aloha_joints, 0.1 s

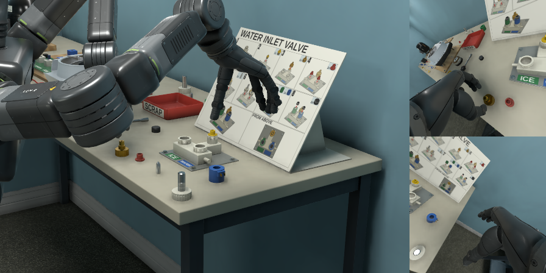R joints 118 53 -84 102 -91 76 -151, 533 -205 202, 0 0 -100, 92 38 0, 96, tips 15 -12 123, 21 106 124, 4 106 125, -13 107 122, -28 104 102. L joints 147 11 -122 132 116 -85 172, 312 132 67, -1 1 -100, -27 -96 -1, 42, tips 15 -18 124, 23 -75 125, 6 -76 125, -10 -40 66, -21 -39 59. Torso joints 196. Camera 261 -1452 564, 15 94 -31, 99 -16 1
[2.566, 0.188, -2.126, 2.311, 2.020, -1.485, 3.004, 0.44, 0.015, -0.018, 0.124, 0.023, -0.075, 0.125, 0.006, -0.076, 0.125, -0.010, -0.040, 0.066, -0.021, -0.039, 0.059, 2.067, 0.921, -1.466, 1.774, -1.586, 1.329, -2.633, 1.00, 0.015, -0.012, 0.123, 0.021, 0.106, 0.124, 0.004, 0.106, 0.125, -0.013, 0.107, 0.122, -0.028, 0.104, 0.102, 0.196]

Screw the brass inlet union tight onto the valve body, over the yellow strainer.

[2.577, 0.163, -2.159, 2.315, 2.017, -1.434, 3.004, 0.44, 0.015, -0.018, 0.124, 0.023, -0.075, 0.125, 0.006, -0.076, 0.125, -0.010, -0.041, 0.066, -0.021, -0.039, 0.060, 2.067, 0.922, -1.465, 1.775, -1.586, 1.329, -2.634, 1.00, 0.015, -0.012, 0.123, 0.021, 0.106, 0.124, 0.004, 0.106, 0.125, -0.013, 0.107, 0.122, -0.028, 0.104, 0.102, 0.196]
